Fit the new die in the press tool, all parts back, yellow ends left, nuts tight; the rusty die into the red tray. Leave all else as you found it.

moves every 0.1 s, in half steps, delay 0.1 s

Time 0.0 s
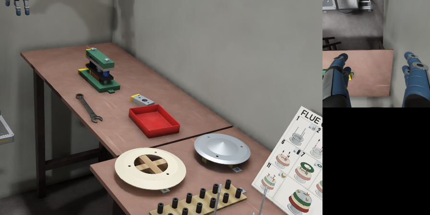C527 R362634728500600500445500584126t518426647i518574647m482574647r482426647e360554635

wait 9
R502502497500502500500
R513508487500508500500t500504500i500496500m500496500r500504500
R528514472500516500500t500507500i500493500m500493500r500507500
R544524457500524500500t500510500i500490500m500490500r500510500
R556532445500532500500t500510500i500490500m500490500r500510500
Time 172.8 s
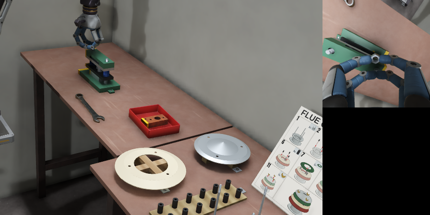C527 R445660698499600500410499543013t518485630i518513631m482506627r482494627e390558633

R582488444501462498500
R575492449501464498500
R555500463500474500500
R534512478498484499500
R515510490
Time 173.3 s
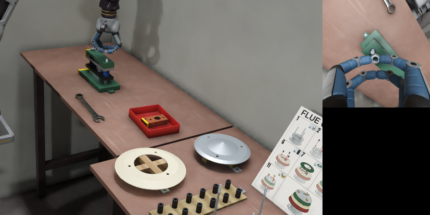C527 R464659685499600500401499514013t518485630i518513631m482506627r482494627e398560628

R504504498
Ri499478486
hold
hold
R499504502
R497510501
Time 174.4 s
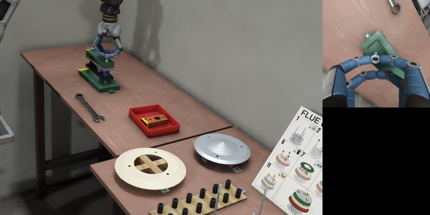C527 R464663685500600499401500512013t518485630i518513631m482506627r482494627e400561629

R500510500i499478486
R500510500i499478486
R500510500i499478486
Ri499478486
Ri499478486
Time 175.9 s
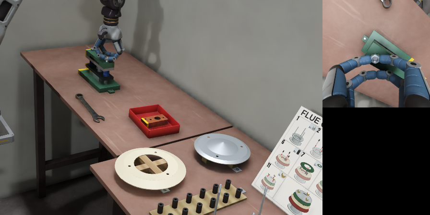C527 R466666684500600500411500546013t518484630i518513631m482506627r482494627e401562630

R513502487500616500500i498479485
R509502485498616499500i498479486
R504502481498616499500i498479486
R500502481500616500500i498479486
R495502481500616500500i498478486
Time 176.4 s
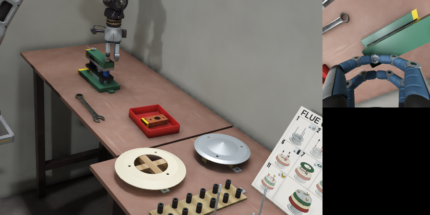C527 R469666680500600500500500600013t518484630i518513631m482506627r482494627e403562628

R492502482499616502500i498478486
R487502483499616502500i498478486
R484500488498616499500i498478486
R480502490498616499500i498478486
R478502494499614502500i498478485
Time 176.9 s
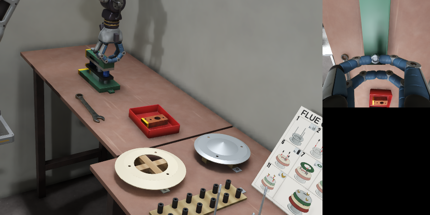C527 R467666676500600501589499546013t518485630i518513631m482506627r482494627e400560625

R478502498499614502500i498478486
R477502503499616502500i498478485
R479502508500616500500i498478485
R481502512500616500500i498478485
R484502516499614502500i498478485
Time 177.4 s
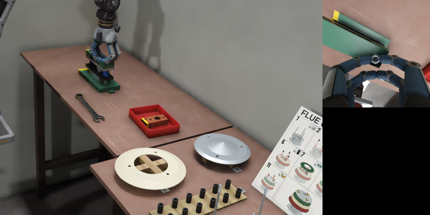C527 R462666676501600501581500442013t518485630i518513631m482506627r482494627e397558624

R487502518499614502500i498478485
R492502521499616502500i498478485
R496502523500616500500i498478485
R501502522500614500500i498478485
R507502520500614500500t500513493i498478485
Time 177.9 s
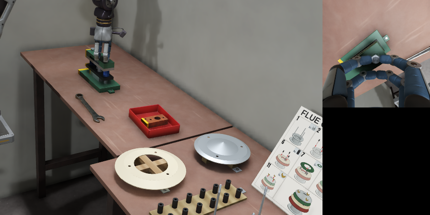C527 R460666680501600500486500401013t518485630i518514631m482506627r482494627e396558626

R507502516500588500500t500507496i499488493m500493496r500507496
R504502509500542500500t501500500i500499500m500499500r500501500
R502502504t500499500i500500501m500501500r500499500
R502500501500498500500t500499500
R502500501500496500500t500499500i500500499m500501500r500499500
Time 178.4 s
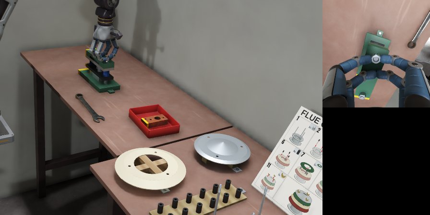C527 R460666683501600499439500421015t519484630i518515632m482507628r482493627e398560628

R500500500502496501500t500498500i500500499m500501500r500499500
R500500500502490501500t500495500i500504499m500505500r500495500
R498500499500480500500t500493501i500507499m500512502r500488502
R497500493500454500500t500495500i500508498m500512502r500488502
R494500487500418500500t500499500i500504499m500510502r500491502
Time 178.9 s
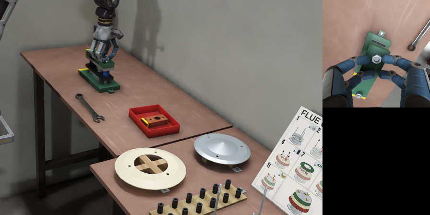C527 R460666683500600500450500413027t518478631i518521631m482514628r482485628e398559628

R494500483500396500500i500501500r500495502
R499500483500388500500i500499500m500503501
R503500483500388500500
R506500482500388500500i500499500
R509500485502388501500
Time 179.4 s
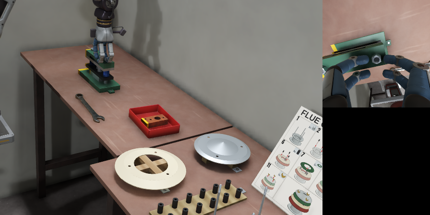C527 R460666678501600500544500410029t518478631i518523630m482522630r482479631e396558625

R514500488502388501500
R517500491500388500500
R517500494500386500500
R517502499500386500500
R518500501500388500500
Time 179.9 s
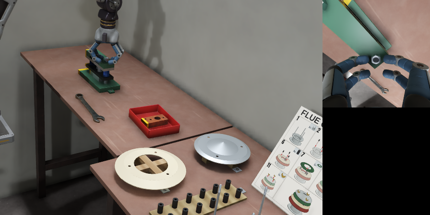C527 R464666675500600500600500496028t518478631i518522630m482522630r482479631e398558624

R518500506500388500500
R515500509502388501500
R513500513502388501500
R511500513501388498500
R509500517501388498500
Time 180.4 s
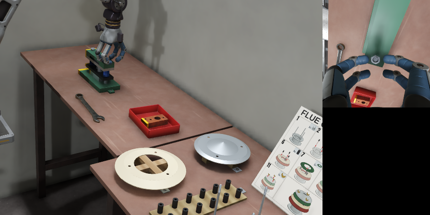C527 R468666678499600500553500585028t518478631i518522630m482522630r482479631e402561626

R503500518500388500500
R499502518500388500500
R496500519500388500500
R493500517500388500500t500504500i500497500m500497500r500504500
R489500514500388500500t500505500i500493500m500493500r500505500
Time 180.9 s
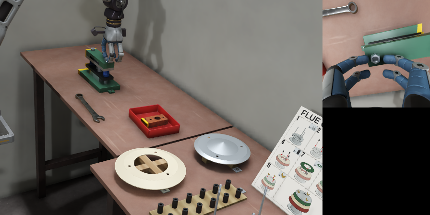C527 R468666682500600500452500587028t518478631i518522630m482522630r482479631e403562629

R487500511502388501500i500490500r500505500
R483500509502388501500t500503500i500495500r500505500
R486500503500412500500t500497500i500501500m500495500r500505500
R493500500500458500500t500500499i500496498m500497499r500504498
R498500499500490500500t500506496i500488493m500490494r500510494
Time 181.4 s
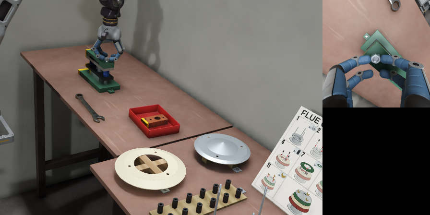C527 R465666685500600499401500515019t518482631i518516631m482514630r482486631e401562630

Rt500514493i500479488m500483489r500517489
Ri500480488m500483490r500516490
R505498499500526500500t500513494i500479488m500488494r500512494
R513500498500572500500
R517500494500604500500
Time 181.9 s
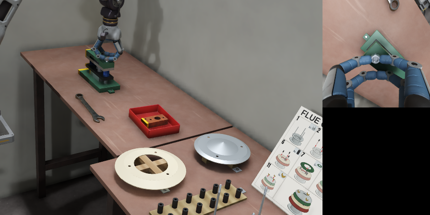C527 R465666684500600500402500521013t518485630i518514630m482505626r482494626e401562630

R517500491500614500500t500511494i500481489m500491495r500509495
R513500487500614500500t500508495i500484491m500494497r500506496
R509502485500614500500t500507496i500487493m500496498r500504498
R506502482500614500500t500505497i500489495m500498500r500502499
R501500482497614501500i500491496m500500501r500501500
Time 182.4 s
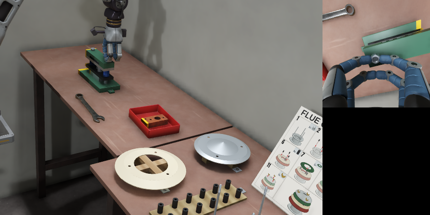C527 R469666681500600500479499598013t518485630i518513630m482506627r482494627e403562629

R497500482497614501500t500504498r500501500
R494502483500616500500i500492496r500501500
R489502484500616500500m500501500r500499500
R485500486500614500500t500504498i500493497
R483500490498614499500
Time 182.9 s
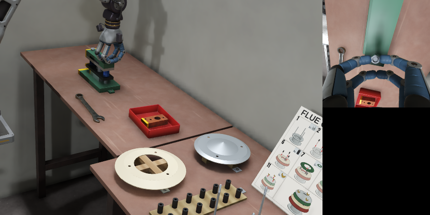C527 R467666676500600501576500565014t518484630i518514631m482507628r482493628e401560626

R481500493498614499500i500491496m500499499r500501499
R479500499500614500500t500505498i500490495m500497499r500503499
R479500504500614500500i500489494m500497498r500503498
R482502508500614500500t500505497
R481502512500614500500m500498499r500502499
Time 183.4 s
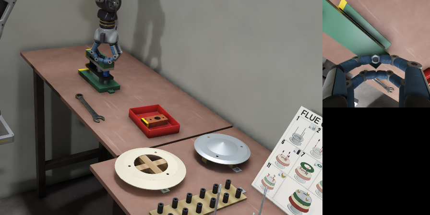C527 R463666675501600500593500463014t518484630i518514631m482506627r482493627e398558624

R484500516500614500500t500505498i500490495m500499500r500501500
R487500518499616502500
R492500521499616502500
R497502521500614500500
R501502522500614500500t500504498i500490495
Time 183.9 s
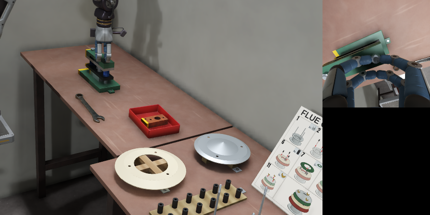C527 R460666679500600500510500401014t518485630i518514631m482507628r482493628e397558626

R507502520500614500500i500491496r500501500
R507500516498590499500t500502499i500495498m500499500
R504500509500548500500t500500501i500499500m500499500r500500499
R502502504500508500500t500499500i500501500m500501500r500499500
R500502500500480500500
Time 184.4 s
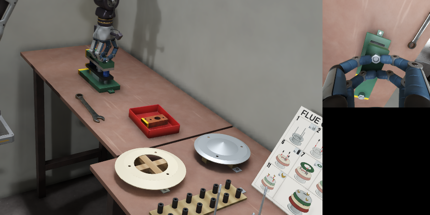C527 R460666683500600500440500420015t518484631i518515631m482507628r482493628e398559628

R496500495500450500500t500499500m500502500r500499500
R494500487500416500500t500498500i500500499m500502500r500498500
R496500484500394500500t500495500i500504499m500506500r500494500
R499500483500388500500t500492501i500507499m500512501r500488501
R503500483502386501500t500495500i500507499m500511502r500489502
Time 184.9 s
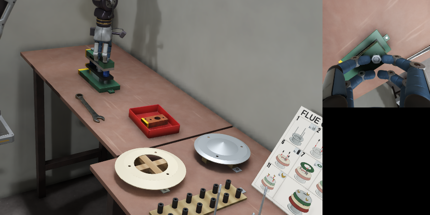C527 R459666680501600500504500400023t518480631i518519631m482511628r482489628e397559627

R507500483502386501500t500499500i500504500m500508502r500492502
R511500486500388500500i500499500m500504501
R513500487500388500500i500498500m500502501r500498501
R515500490500388500500
R517500494500386500500m500501501
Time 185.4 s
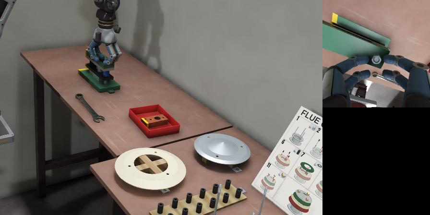C527 R462666676500600500589500455029t518478631i518522630m482521630r482479630e397558625

R517500499500386500500
R518500501500388500500
R518500506502388501500
R515500509502388501500
R513500513501388498500
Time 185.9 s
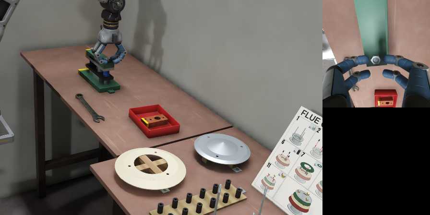C527 R467666676499600501583500556028t518478631i518522630m482522631r482479630e400560625

R512500514501386498500
R509500517500386500500
R503500518500388500500
R499502518500388500500
R496500519500388500500
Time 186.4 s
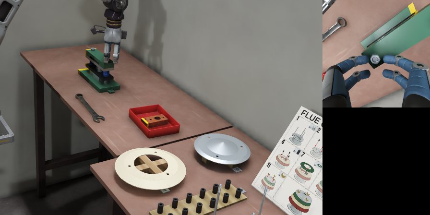C527 R469666681500600500491500600028t518478631i518522630m482522631r482479630e403562628

R493500517500388500500t500504500i500497500m500496500r500503500
R487500513500388500500t500505500i500493500m500495500r500505500
R485500510502386501500t500505500i500495500m500495500
R484500507502386501500t500503500i500495500m500495500r500505500
R486500503500414500500t500498500i500495500m500495500r500505500
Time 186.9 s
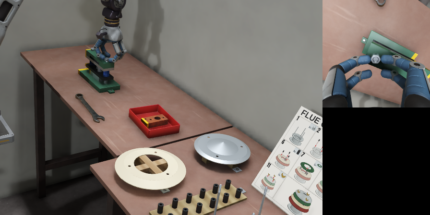C527 R466666684499600500408500540019t518482631i518517631m482517631r482483630e402562630

R492500502500458500500t500498500i500499500m500499500r500501500
Rt500503497i500493496m500493496r500506496
Rt500510494i500486491m500487491r500513492
Rt500513493i500482488m500482488r500517489
Rt500511494m500488492r500512492
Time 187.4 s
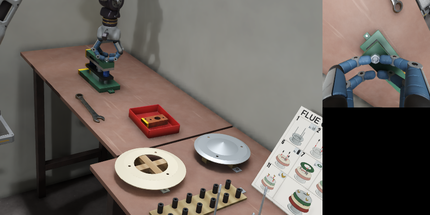C527 R464667685500600500401500512014t518484629i518514629m482506626r482493626e401562630

Rt500513494i500480489m500488494r500512494
R503498499t500513494
hold
Rt500512494i500481489m500490495r500510495
Rt500509495i500484491m500493497r500507496
Rt500507496i500487493m500496498r500504498
R503500499500508500500t500504498i500491496m500500501r500501500
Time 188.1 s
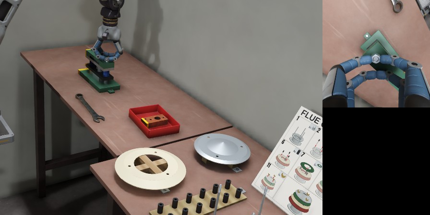C527 R465666685499600499401499512013t518485630i518514631m482505627r482494627e401562630

R508500498500548500500t500503499i500493497m500502501r500499501
R515500495500592500500t500502499i500494497m500502501r500498501
R517500491498610499500t500502499m500502501r500498501
R514502488498614499500
R511502486500616500500t500503498i500492496m500499500r500501500
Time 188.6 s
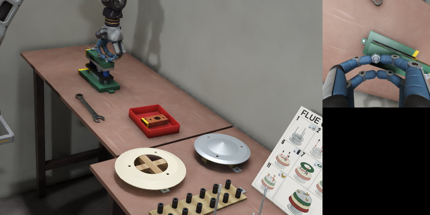C527 R467666684499600500417500555014t518485631i518515631m482507628r482492628e403562630

R507500483500616500500t500505498i500490496m500497499r500503499
R504500481500614500500t500506497i500489495m500496498r500504498
R500500481500614500500r500504498
R495500481500614500500i500491495r500502498
R491500483500614500500t500505498i500492496m500499499r500501499
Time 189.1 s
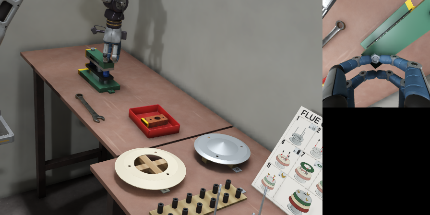C527 R469666680500600500510500600014t518484630i518514631m482506628r482493628e403562627

R488500486500616500500t500504498
R486500489499616502500i500493496m500501500r500501500
R483500493499614502500r500501500
R481500496498614499500r500501500
R481500500498616499500i500492496m500498499
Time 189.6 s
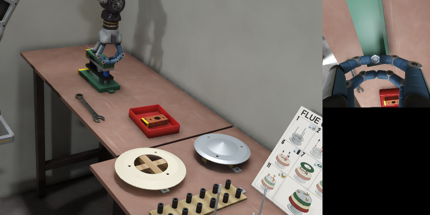C527 R466667675500600501596500528014t518484631i518514630m482507628r482493628e400559625

R481500505500616500500t500505498i500491496r500501499
R482500510500614500500
R483500513500614500500t500505497
R488500516500616500500
R492500518500616500500
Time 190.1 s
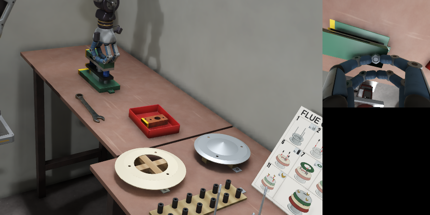C527 R461667676501600500577500436014t518485631i518514631m482507628r482493628e397558625

R495500520500614500500
R499500521500614500500
R505500519499616502500
R508500518499608502500t500503499i500494497m500499500r500501500
R507500511500570500500t500501500i500498499m500499500r500501500
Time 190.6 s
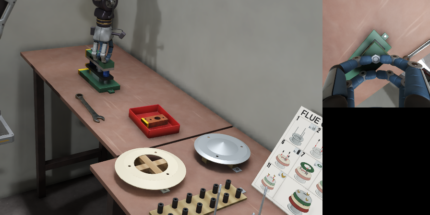C527 R460667681500600500468500405014t518485630i518514631m482507628r482493628e397559627

R504500505500528500500t500499500i500499500m500501500r500499500
R500500500500494500500i500501500
R498500496500466500500t500499500m500501500r500499500
R496500491500432500500t500499500m500502500r500498500
R495502485500402500500t500497500i500502500m500503500r500497500
